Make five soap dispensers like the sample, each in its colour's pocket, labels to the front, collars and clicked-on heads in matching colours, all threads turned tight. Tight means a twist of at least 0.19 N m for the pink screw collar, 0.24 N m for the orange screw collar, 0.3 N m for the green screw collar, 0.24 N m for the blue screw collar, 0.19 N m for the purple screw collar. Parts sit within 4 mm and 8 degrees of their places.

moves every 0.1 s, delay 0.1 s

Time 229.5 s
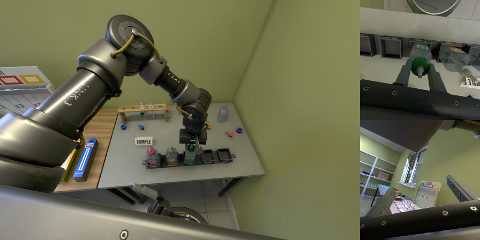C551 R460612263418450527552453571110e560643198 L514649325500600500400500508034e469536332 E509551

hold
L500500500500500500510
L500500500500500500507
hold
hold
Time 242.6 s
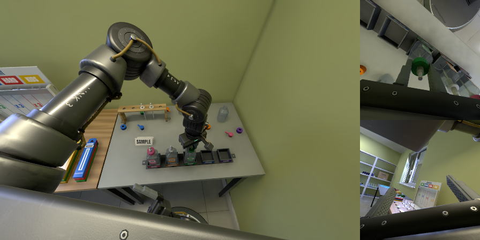C551 R460613263418450527552453571110e560643197 L513650325499600500411499454034e468540333 E509551

L500500500500500500515
hold
hold
hold
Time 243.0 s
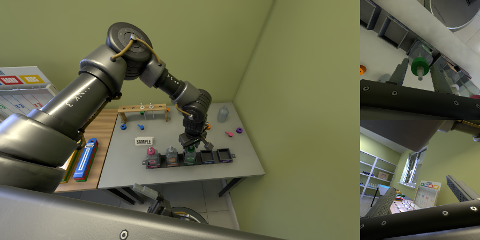C551 R460613263418450527552453571110e560643197 L513650325499600500411499454049e468540333 E509551

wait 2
L500492500
L500482500
L500466500
L500456499500500499500
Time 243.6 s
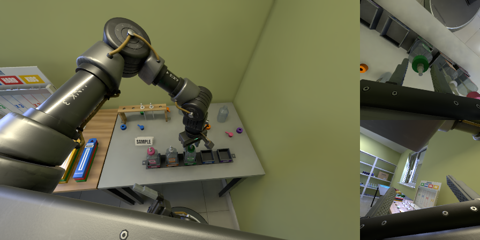C551 R460613263418450527552453571110e560643197 L513646325499600500411499454049e467538333 E509551

L500458500
L500470499500500500500
L500485500
hold
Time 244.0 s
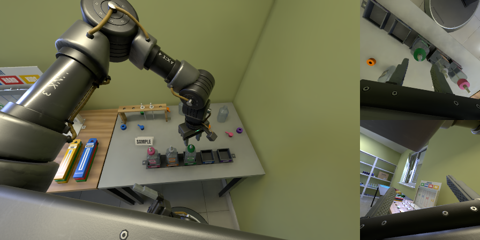C551 R460613263418450527552453571110e560643198 L514632325500600500411500454049e464527332 E509551

L500499501
hold
hold
B500500497
B501500488
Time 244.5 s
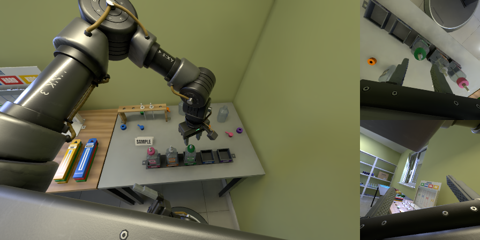C551 R460613263418450527552453571110e560643198 L514631326500600500411500454049e464525331 E509551

B503500475
L501500500 B504500461
L502500500 B505500450
B506500438
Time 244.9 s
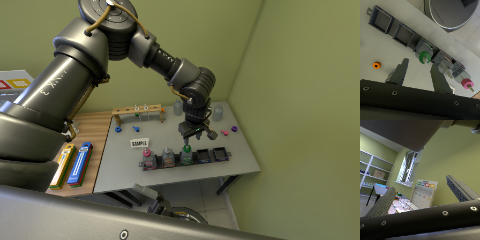C551 R460613263418450527552453571110e560643198 L514631326500600500411500454049e464525331 E509551

R501500500 B507500430
L501500500 B508499424
B508499421
B508499418
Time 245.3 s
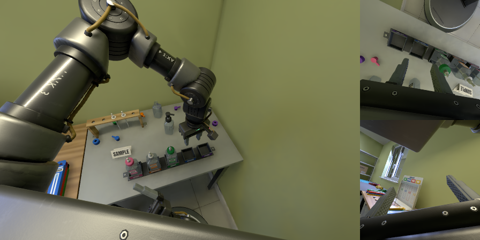C551 R460613263418450527552453571110e560643198 L514631325500600500411500454049e464525331 E509551

B508499420
B508499424
B507499430
B506500438
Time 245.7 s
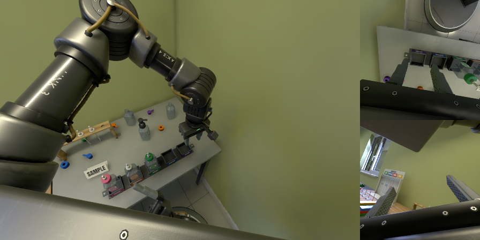C551 R460613263418450527552453571110e560643198 L514631325500600500411500454049e464525331 E509551

B505500446
B504500459
B503500471
B502500485
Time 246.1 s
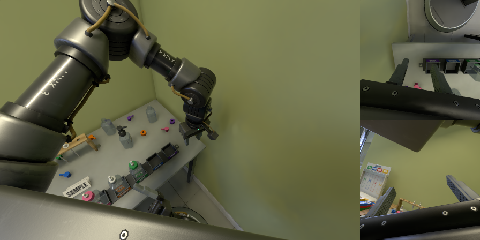C551 R460613263418450527552453571110e560643198 L514631325500600500411500454049e464525331 E509551

R499500499 L498500500
hold
hold
hold
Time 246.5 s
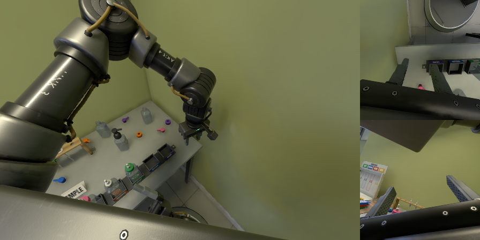C551 R460613263418450527552453571110e560643197 L514631325500600500411500454049e464525331 E509551

hold
E503501
E521504
E551509
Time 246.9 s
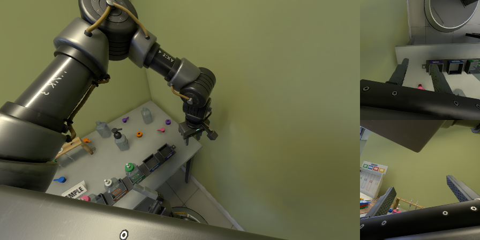C551 R460613263418450527553453571110e560643197 L514631325500600500411500454049e464525331 E509551

E584514
E606518
E609519
E591516
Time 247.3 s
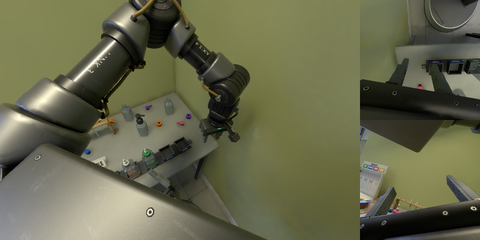C553 R470612273428450548569453555110e549642183 L539630319500600500402500480049e492524338 E524553

E559510
hold
hold
hold
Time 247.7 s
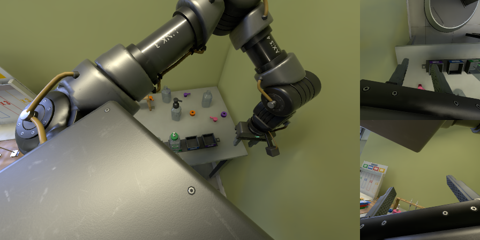C556 R485611281446450568583453531110e533641171 L564629304500600500401500511049e526523336 E542556

hold
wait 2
L494500508500497500530
L486500517500494500500
L473499534500489500500
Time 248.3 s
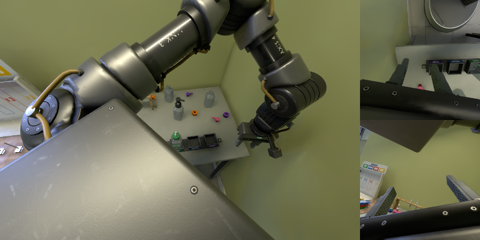C557 R485611281447450568583453529110e532641171 L565629304500600500401500511049e527523336 E543556

L463499547500485500500
L456499557500481500500
L453499559500480500500
L452499560500479500500e440498539
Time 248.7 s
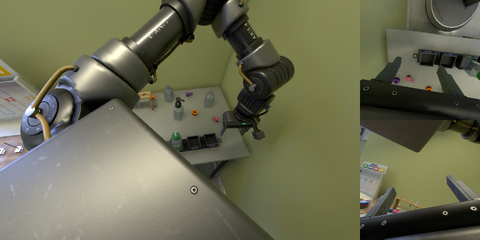C557 R485611281447450568583453530110e532641171 L553629319500600500400500493079e513523349 E543556

L454499558500480500500e437503536
L454499559500479500500e434510533
L453500559500480500500e430515530
L452500560500480500500e430516524
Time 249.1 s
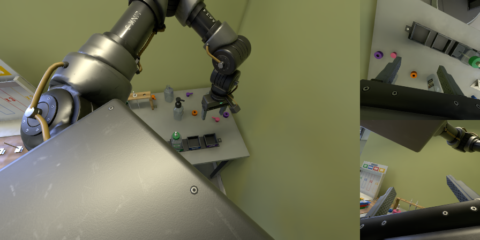C557 R485611281447450568583453530110e532641171 L535629342500600500406500467079e489524364 E543556

L452500560500480501500e435513517
L454499559500480501500e439516512
L455498559501480501500e444514507
L454499559501479500500
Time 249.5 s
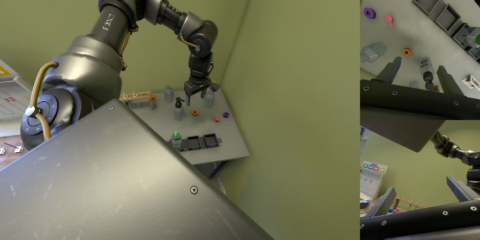C557 R485611281447450568583453530110e532641171 L517629364500600499418500443079e464530371 E543556

L453499559501479500500
L454500558500480500500
L455502557500481500500
L459507552501482500500
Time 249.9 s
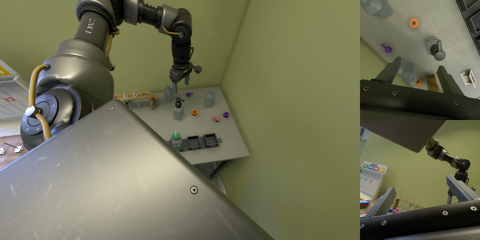C557 R485610281447450568583453530110e532641171 L500628386500600499436500423079e446534371 E543556

L464514546501484501500
L472523537501488501500
L480531528500491500500
L488532517501495500500
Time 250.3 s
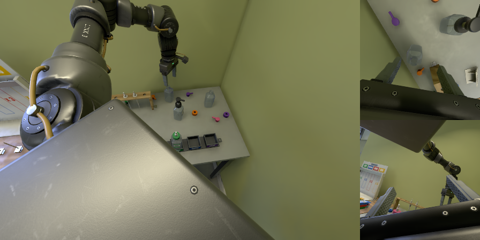C557 R485611281447450568583453530110e532641171 L485633404500600499453500412079e440538372 E543556

L495528508501497500500
L499516502
hold
L501500500
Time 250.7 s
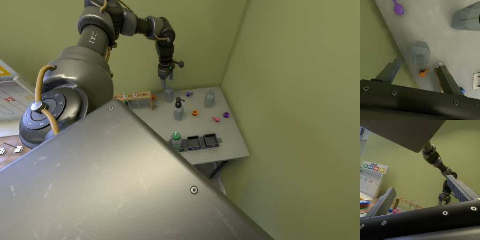C557 R485611281447450568583453530110e532641171 L482643408500600500458500409079e442544372 E543556

hold
hold
hold
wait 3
L500511499
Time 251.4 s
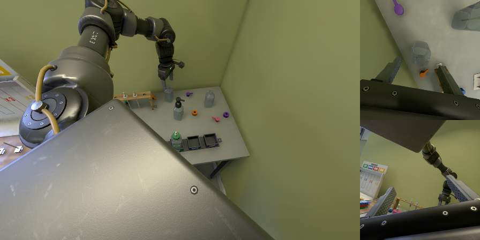C557 R485610281447450568583453530110e532641171 L482643409500600500458500409079e442545372 E543556

L500523499500499500500
L499538499
L500543501
L500537500
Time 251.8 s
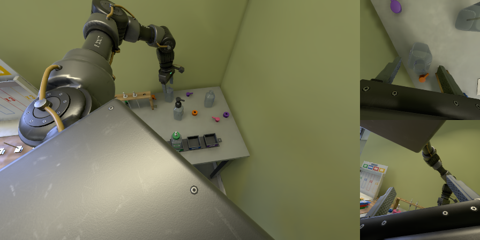C557 R485610281447450568583453530110e532641171 L482653409500600500459500409079e443549373 E543556

L501524500500500500473
L500511499
hold
L500500500
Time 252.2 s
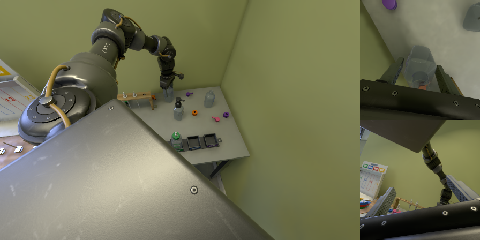C557 R485610281447450568583453530110e532641171 L482662408500600500459500409062e447555373 E543556

hold
hold
hold
hold
L501489499500499500500
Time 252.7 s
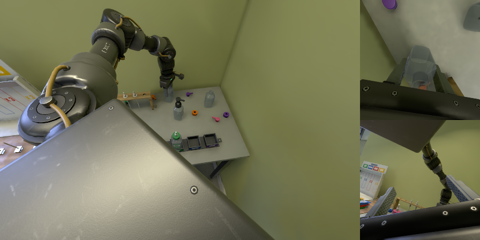C557 R485611281447450568583453530110e532641171 L482662409500600500459500409054e447555373 E543556

L502478498500497500500
L506464496500493500500
L511459492500487500500
L519457488500478500500
